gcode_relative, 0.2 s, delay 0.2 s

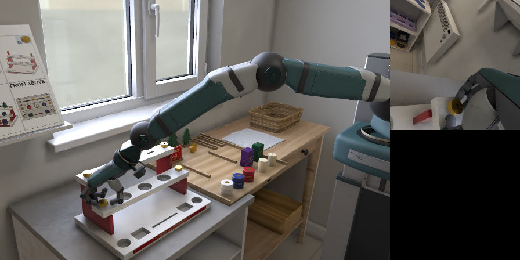R 602 -533 901, -3 -4 -100, 75 -67 1, 19, tips 17 23 106, 17 70 108, 7 43 74. Base. Camera 1045 194 1439, -70 -62 -35, -68 74 3

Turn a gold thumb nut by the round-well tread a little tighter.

G91 G1 X0.5 Y-2.4 Z1.2 A-9.7 B5.1 C11.6 S18.8
